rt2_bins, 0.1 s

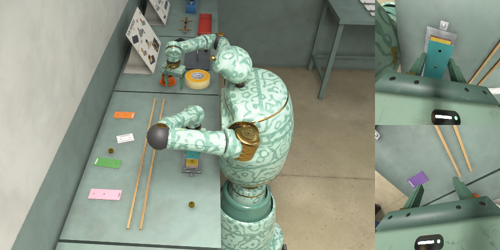R 398 -370 162, -1 -1 -100, 94 -34 0, 73. L 280 41 84, 0 0 -100, 100 1 0, 54. Base. Camera 246 1274 1251, 4 -77 -64, -100 -6 1

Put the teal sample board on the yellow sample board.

0 128 128 128 128 128 128 86 128 128 122 128 128 128 153 128 128 128
